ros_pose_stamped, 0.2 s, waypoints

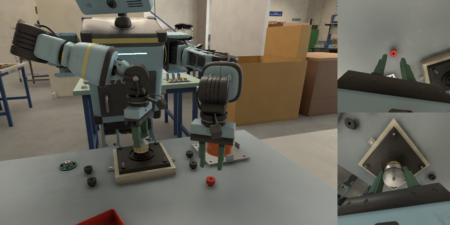R 464 -5 91, -1 1 -100, 85 -53 -1, 50. L 629 164 70, 1 0 -100, -59 -81 -1, 37. Base. Camera 1128 -97 404, -91 26 -31, 28 96 -1
right_pose: {position: {x: 0.4635, y: -0.0049, z: 0.0914}, orientation: {x: -0.876, y: -0.483, z: 0.002, w: 0.004}}
right_gripper: {position: 0.0497}
left_pose: {position: {x: 0.6292, y: 0.1644, z: 0.0698}, orientation: {x: -0.951, y: 0.309, z: -0.003, w: 0.002}}
left_gripper: {position: 0.0367}
base: {forward: 0.0000, left: 0.0000, turn_left: 0.000}

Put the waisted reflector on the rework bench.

right_pose: {position: {x: 0.4635, y: -0.0049, z: 0.1113}, orientation: {x: -0.876, y: -0.483, z: 0.002, w: 0.004}}
right_gripper: {position: 0.0397}
left_pose: {position: {x: 0.6263, y: 0.1623, z: 0.0888}, orientation: {x: -0.950, y: 0.313, z: -0.003, w: 0.002}}
left_gripper: {position: 0.0677}
base: {forward: -0.0002, left: 0.0002, turn_left: 0.000}
